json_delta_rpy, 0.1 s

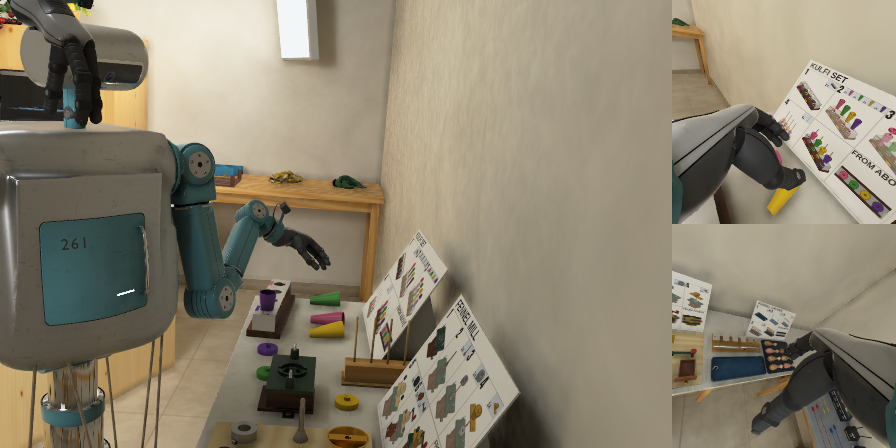R 438 -177 611, 0 0 -100, 100 0 0, 96, tips 15 -12 123, 21 106 124, 4 106 125. L 75 628 198, 75 23 -62, 38 -91 13, 50, tips 15 -14 124, 21 -79 125, 4 -80 125. Base. Camera 1221 -502 662, -68 70 -21, 70 71 7

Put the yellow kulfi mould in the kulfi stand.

{"left": {"position": {"x": 6.2, "y": 4.6, "z": -1.7}, "rotation": {"roll": -1.7, "pitch": 2.7, "yaw": 1.8}}}
